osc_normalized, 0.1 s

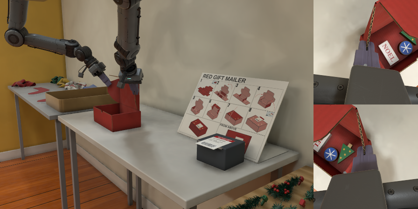R 382 -152 187, 47 43 -77, 67 -74 0, 2. L 389 139 187, 47 -44 -77, -68 -73 0, 2. Base. Camera -269 -1239 392, 57 80 -21, 82 -58 0

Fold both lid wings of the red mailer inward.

[-0.016, 0.019, 0.004, 0.000, -0.001, -0.112, 1.00, -0.020, -0.024, -0.001, -0.002, -0.015, 0.111, 1.00, 0.000, 0.000, 0.000]
